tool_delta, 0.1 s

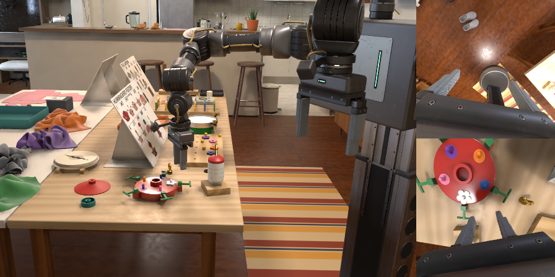R -87 515 1316, 0 100 0, -43 0 90, 45. L 216 228 717, 0 100 0, -52 0 85, 110. Base. Camera 597, 0 31 95, 100 -2 0

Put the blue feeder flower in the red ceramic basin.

R453543499501499495500 L500500500 B500500500
